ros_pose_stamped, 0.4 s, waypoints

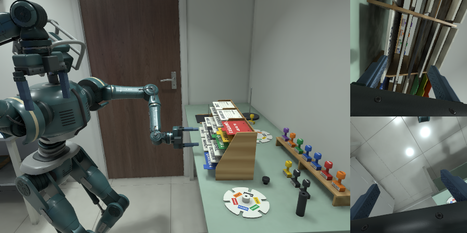R 356 -323 447, 0 0 -100, 0 100 0, 110. L 608 274 98, 95 30 1, -1 0 100, 74. Base. Camera 878 -765 594, -33 88 -33, 94 33 -4
right_pose: {position: {x: 0.3563, y: -0.3227, z: 0.4471}, orientation: {x: 0.000, y: 1.000, z: 0.000, w: 0.000}}
right_gripper: {position: 0.1100}
left_pose: {position: {x: 0.6081, y: 0.2743, z: 0.0982}, orientation: {x: 0.415, y: 0.567, z: 0.571, w: 0.423}}
left_gripper: {position: 0.0743}
base: {forward: 0.0000, left: 0.0000, turn_left: 0.000}

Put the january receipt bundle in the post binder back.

right_pose: {position: {x: 0.3563, y: -0.3227, z: 0.4473}, orientation: {x: 0.000, y: 1.000, z: 0.000, w: 0.000}}
left_pose: {position: {x: 0.6023, y: 0.2780, z: 0.0866}, orientation: {x: 0.416, y: 0.566, z: 0.571, w: 0.426}}
left_gripper: {position: 0.0208}
base: {forward: -0.0002, left: 0.0001, turn_left: 0.000}
